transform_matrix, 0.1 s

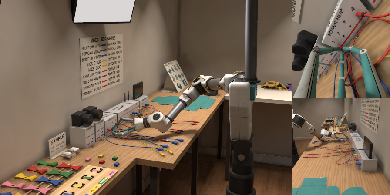R 785 -181 35, 95 13 -29, -28 -5 -96, 7, tips 0 -10 199, 7 8 201, -7 7 201. Base. Camera -145 1704 717, 35 -91 -22, -93 -36 0
matrix: 0.142 -0.283 0.949 0.785 -0.990 -0.046 0.134 -0.181 0.006 -0.958 -0.286 0.035; gripper: 0.007; thumb: 0.000 -0.010 0.199; index: 0.007 0.008 0.201; middle: -0.007 0.007 0.201
base: 0.000 0.000 0.000

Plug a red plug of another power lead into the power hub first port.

matrix: 0.142 -0.280 0.949 0.786 -0.990 -0.048 0.134 -0.181 0.008 -0.959 -0.284 0.036; gripper: 0.000; thumb: 0.000 -0.006 0.198; index: 0.002 0.000 0.199; middle: -0.001 0.004 0.200
